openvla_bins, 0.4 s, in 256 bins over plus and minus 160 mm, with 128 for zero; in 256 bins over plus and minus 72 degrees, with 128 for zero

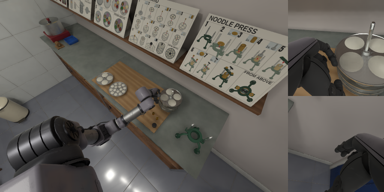R 478 422 402, 7 63 77, 89 -39 24, 96, tips 15 -12 123, 26 105 124, 5 106 125, -16 106 122, -40 102 103. L 109 21 823, 44 60 67, -16 79 -59, 17, tips 16 -24 108, 23 -68 109, 5 -44 74, -11 -40 66, -27 -38 59. Base. Head 56 57. Camera 850, 0 -55 -84

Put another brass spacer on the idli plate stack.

128 128 128 128 128 128 255 128 128 128 128 128 128 128 128 128 128 128 128 128 128 128 98 176 149 127 129 129 47 128 128 128 128 128 128 128 128 128 128 128 128 128 128 128 128 128 128 128 128
